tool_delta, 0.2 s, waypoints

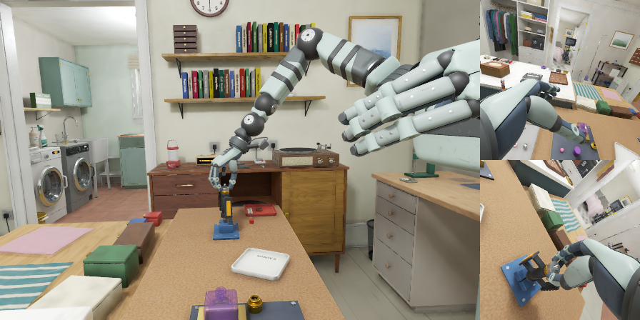R -49 199 835, 0 100 -1, -94 0 -35, 18, tips 12 23 104, 20 54 106, 5 53 105, -8 34 51. L 132 7 256, -42 48 77, 89 4 46, 81, tips 13 10 103, 18 -89 104, 3 -89 105, -11 -90 102. Base. Camera 338, 0 14 99, 100 2 0

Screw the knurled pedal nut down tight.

R499502499500500550486t502510498i499495499m500496499r500500499 L500500500 B500500500
